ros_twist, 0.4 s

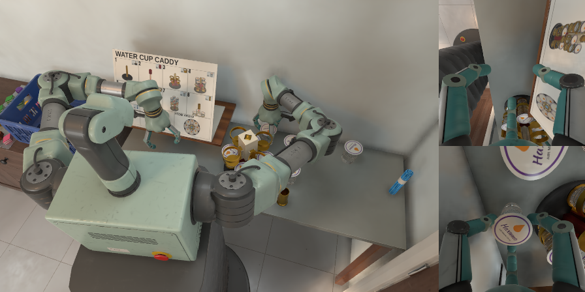R 548 -307 867, 0 0 -100, -66 75 0, 57, tips 0 -37 145, 32 19 146, -31 18 145. L 405 87 967, 0 0 -100, 94 33 0, 82, tips 0 49 146, 42 -24 146, -43 -25 146. Base. Camera -232 -266 1859, 56 13 -82, 12 -99 -7

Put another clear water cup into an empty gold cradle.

right_twist: {linear: {x: -0.005, y: 0.003, z: 0.139}, angular: {x: 0.00, y: 0.00, z: 0.00}}
right_gripper: {position: 0.043}
right_thumb: {thumb_x: 0.000, thumb_y: 0.000, thumb_z: 0.000}
right_index: {index_x: 0.000, index_y: 0.000, index_z: 0.000}
right_middle: {middle_x: 0.000, middle_y: 0.000, middle_z: 0.000}
left_twist: {linear: {x: 0.001, y: 0.000, z: 0.000}, angular: {x: 0.00, y: 0.00, z: 0.00}}
left_gripper: {position: 0.082}
left_thumb: {thumb_x: 0.000, thumb_y: 0.000, thumb_z: 0.000}
left_index: {index_x: 0.000, index_y: 0.000, index_z: 0.000}
left_middle: {middle_x: 0.000, middle_y: 0.000, middle_z: 0.000}
cmd_vel: {linear: {x: 0.000, y: 0.000}, angular: {z: 0.000}}
